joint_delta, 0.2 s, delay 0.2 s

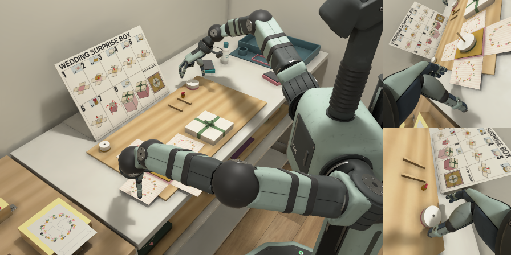R joints 148 56 -56 62 -50 -34 -40, 378 -666 74, 0 0 -100, 100 9 0, 81, tips 13 -7 104, 20 86 105, 5 86 105, -9 34 55. L joints 112 11 57 70 26 -34 -83, 577 -29 92, 0 0 -100, -25 97 0, 81, tips 13 10 103, 18 -89 104, 3 -89 105, -11 -90 102. Torso joints 635. Base. Camera 468 718 880, -5 -78 -62, -100 6 1

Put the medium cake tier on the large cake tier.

R487513511490505504495499t500500500i500500500m500500499r500500499
